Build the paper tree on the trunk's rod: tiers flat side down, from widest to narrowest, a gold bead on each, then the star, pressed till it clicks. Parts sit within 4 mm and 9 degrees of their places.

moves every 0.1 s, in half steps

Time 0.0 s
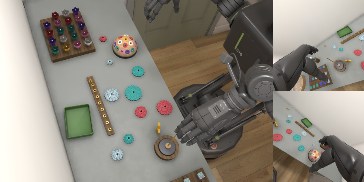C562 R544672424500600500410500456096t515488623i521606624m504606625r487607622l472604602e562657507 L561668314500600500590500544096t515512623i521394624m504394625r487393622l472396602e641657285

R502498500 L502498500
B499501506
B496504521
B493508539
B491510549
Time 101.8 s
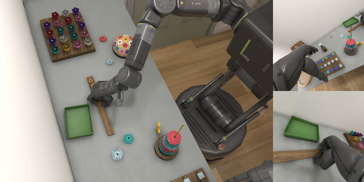C562 R486746363496599486401498516004t517532606i518560608m506544574r490540566l479539560e541670434 L593673279497600508592500539096t515512623i521394624m504394625r487393622l472396602e683667277

Rt500502499i500497498m500500497l500500497
Rt501503499m500500497r500500497
R502486501m500500497r500501498l500500498
R502468501m500500497r500501498l500501498
R510442497500498500500
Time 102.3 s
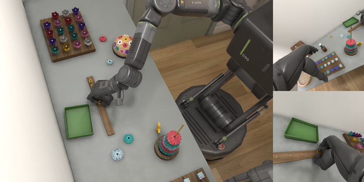C562 R486742362496599486401498516004t518533606i518560608m506544569r490541562l478540556e541669435 L593673279497600508592500539096t515512623i521394624m504394625r487393622l472396602e683667277

R523420489t500501500r500501499
R541406475500494500500
R561408463500490500500
R572416454500486500500
R577418452500484500500
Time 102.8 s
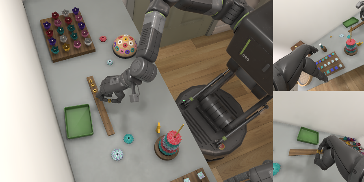C562 R498722354497599486400498509004t518533606i518560608m506544568r490542561l478540555e544658435 L593673279497600508592500539096t515512623i521394624m504394625r487393622l472396602e683667277

R577418452500482500500
R577418452500482500500
R577418452500480500500
R577420452500480500500
R577420452500480500500e528458476
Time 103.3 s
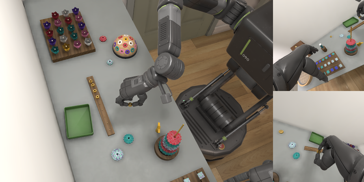C562 R517702342498599486400497493004t518533606i518560608m506544568r490542561l478540555e549648431 L593673279497600508592500539096t515512623i521394624m504394625r487393622l472396602e683667277

R577420452500480500500e531458469
R580418451501482498500
R579418452499484497500
R577420452498486499500
R580424451500490500500
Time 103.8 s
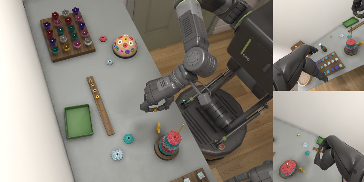C562 R536683330501599486402498479004t518533606i518560608m506544568r490542561l478540555e557639423 L593673279497600508592500539096t515512623i521394624m504394625r487393622l472396602e683667277

R583438447500494500500
R586458446
R577482454
R557498466
R535504481
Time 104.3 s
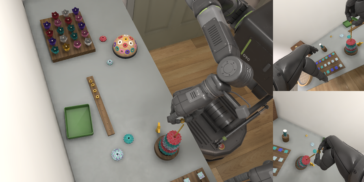C562 R554677318501599486403498478004t518533606i518560608m506544568r490542561l478540555e567635411 L593673278497600508592500539096t515512623i521394624m504394625r487393622l472396602e683667277

R517504494
hold
hold
hold
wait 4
Rt499502499i500498500
